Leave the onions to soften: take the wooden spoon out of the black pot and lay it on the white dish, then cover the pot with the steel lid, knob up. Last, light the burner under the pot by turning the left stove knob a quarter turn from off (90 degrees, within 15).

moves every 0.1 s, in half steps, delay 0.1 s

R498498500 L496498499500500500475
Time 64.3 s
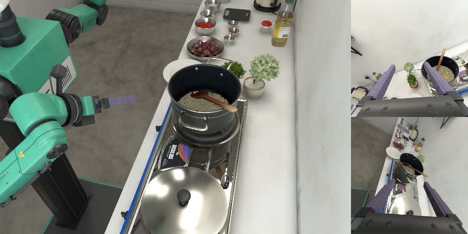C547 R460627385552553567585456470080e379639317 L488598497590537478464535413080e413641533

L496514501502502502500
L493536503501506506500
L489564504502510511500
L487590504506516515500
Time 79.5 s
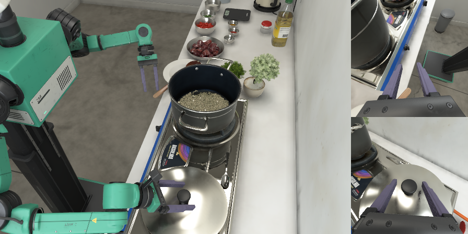C547 R503702358577557529535500406070e385663330 L467706482509578438401500485040e391669515

hold
R498498500500500500460
R498498500500500500460
R498498500500500500460
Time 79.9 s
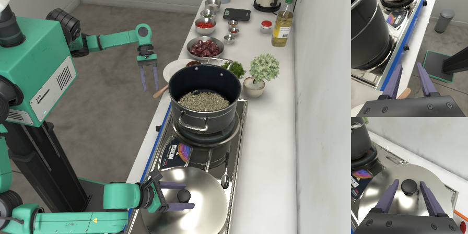C547 R503702358577557528535500406041e385663330 L467705482509578438401500485040e391669515

R498498500500500500490
R498496500500500500490
R498480500500500500490
R498460500
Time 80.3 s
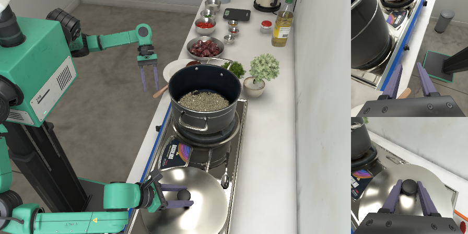C547 R503701358577558528535500406041e385662330 L467706482509578438401500485040e391669515

R497438504
R497422508
R500410510
R502406514
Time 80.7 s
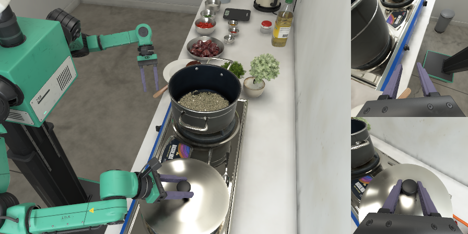C547 R503688359577558528535500406041e386659327 L467705482509578438401500485040e391669515

R501408518
R502412525
R505418533
R506428539
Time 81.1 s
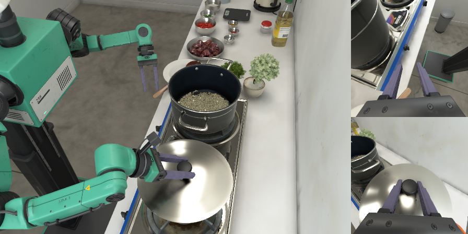C547 R504666365577558528535500406041e393652325 L467705481509578438401500485040e391669515

R505446535
R504464527
R502480514
R497492504
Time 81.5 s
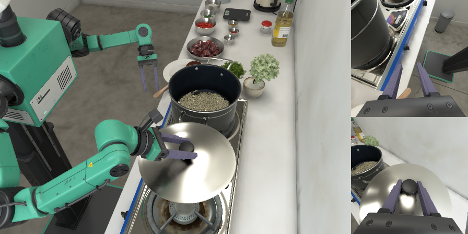C547 R505658371577558528535500406041e398651326 L467706482509578438401500485040e390669515

hold
hold
hold
hold
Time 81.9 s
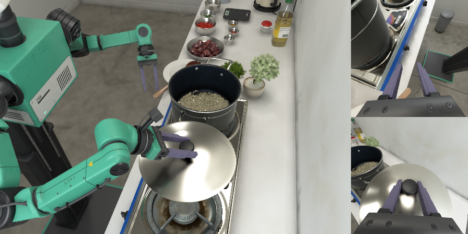C547 R505658370577557528535500406041e398651326 L467705482509578438401500485040e390669515

R501496520
R507496546500498500500
R513496573500496500500
R516498592500496500500
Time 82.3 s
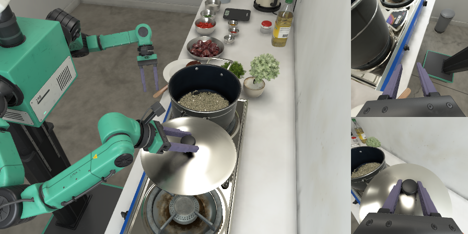C547 R507658380576558529536500407041e404652330 L467705481509578438401500485040e390669515

R517496600500496500500
R516496602500494500500
R514496601500494500500
R515496600500494500500
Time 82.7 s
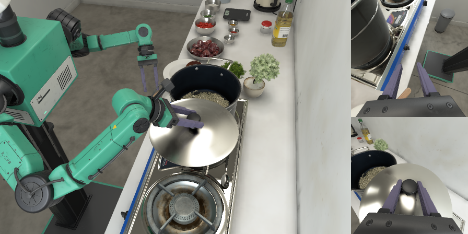C547 R512659402575559531539500408041e417653340 L467706482509578438401500485040e390669515

R516494602500494500500
R516496602500494500500e548496570
R514496601500496500500
R515496600500496500500
